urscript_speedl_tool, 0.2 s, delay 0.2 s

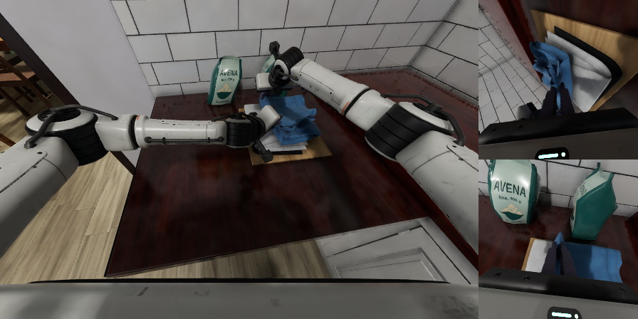R 108 366 640, -10 74 67, 99 0 15, 10. L 130 370 461, 52 47 72, -60 80 -9, 9. Base. Head 0 52. Camera 1321, 0 78 62, 100 0 0

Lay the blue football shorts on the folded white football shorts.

speedl(in_tool([-0.048, -0.076, 0.054, 0.01, -0.04, -0.03]), a=5) # right
rq_move(254) # right
speedl(in_tool([-0.009, 0.098, -0.011, -0.08, 0.01, 0.04]), a=5) # left
rq_move(246) # left
set_base([0.000, 0.000, 0.00])
set_head([0.00, 0.00])
